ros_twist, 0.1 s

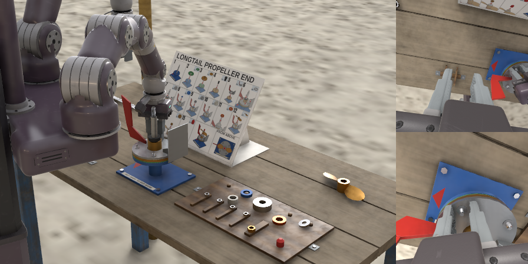R 404 199 102, 0 0 -100, 71 -70 0, 25. L 401 414 307, 0 0 -100, 26 -96 0, 30. Base. Camera -368 -1420 945, 45 79 -42, 87 -50 0

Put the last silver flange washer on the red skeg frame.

right_twist: {linear: {x: 0.001, y: -0.003, z: 0.176}, angular: {x: 0.01, y: 0.01, z: -0.09}}
right_gripper: {position: 0.025}
left_twist: {linear: {x: 0.001, y: 0.004, z: -0.002}, angular: {x: 0.00, y: 0.00, z: 0.00}}
left_gripper: {position: 0.030}
cmd_vel: {linear: {x: 0.000, y: 0.000}, angular: {z: 0.00}}
